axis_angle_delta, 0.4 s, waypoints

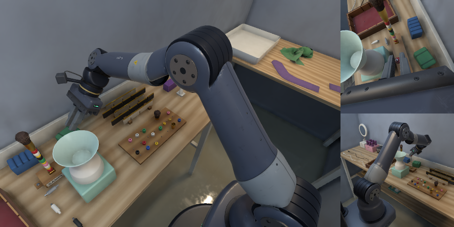R 668 111 170, 11 66 -74, 99 -16 0, 14. Base. Camera 225 267 659, 33 -59 -73, -82 -56 8

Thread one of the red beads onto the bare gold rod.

position: 0.0 0.0 -7.6; gripper: 0.9
base: 0.0 0.0 0.0
